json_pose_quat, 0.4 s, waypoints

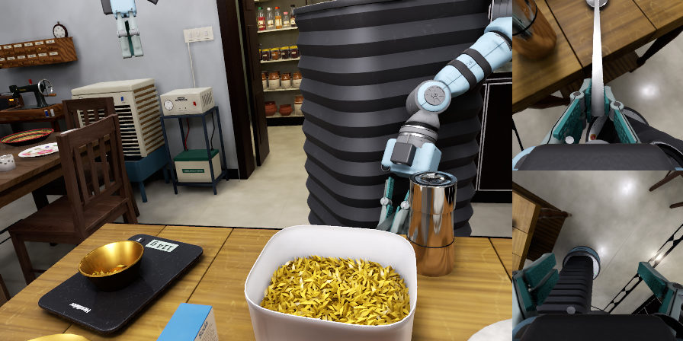R 551 -212 307, 0 0 -100, 0 -100 0, 120. L 163 284 -6, 49 29 -82, 51 -86 0, 16. Camera 514 815 341, -21 -92 -35, -96 26 -11
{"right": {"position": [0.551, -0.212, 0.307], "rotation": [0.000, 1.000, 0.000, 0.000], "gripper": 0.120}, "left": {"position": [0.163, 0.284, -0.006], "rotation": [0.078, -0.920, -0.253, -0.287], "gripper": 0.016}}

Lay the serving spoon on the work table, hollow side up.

{"right": {"position": [0.552, -0.212, 0.307]}, "left": {"position": [0.162, 0.285, -0.007], "gripper": 0.040}}
